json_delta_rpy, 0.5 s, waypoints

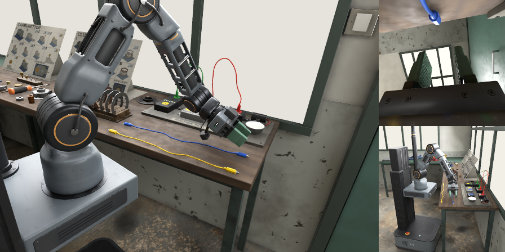R 469 -257 69, 22 -84 -50, 97 26 0, 40. Base. Camera -188 -544 425, 72 54 -43, 63 -78 7

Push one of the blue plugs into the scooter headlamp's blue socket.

{"arm": {"position": {"x": 0.3, "y": 1.7, "z": -45.6}, "rotation": {"roll": -0.1, "pitch": -0.1, "yaw": 0.0}, "grip": 0.25}}
